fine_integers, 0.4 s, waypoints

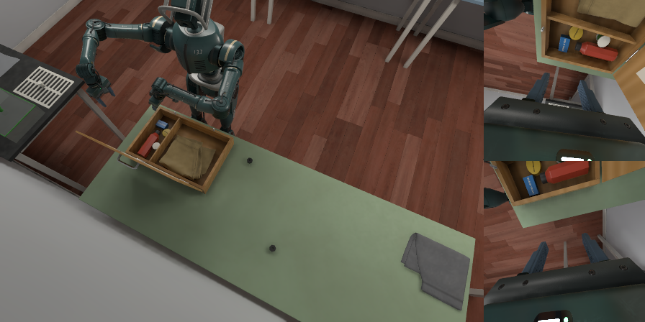R 484 -317 1145, 0 1 -100, 100 -1 0, 66. L 383 -77 1117, -1 -41 -91, 100 -1 -1, 56. Base. Camera 935 708 2235, -36 -19 -91, -43 90 -1
48411,-31655,114460,-22308,-22072,-148,6607,38343,-7694,111720,19948,19886,-4379,5604,0,0,0

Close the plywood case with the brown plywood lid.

48402,-31652,114644,-22307,-22077,-147,6607,46832,690,120907,19845,19294,-298,5604,0,25,1
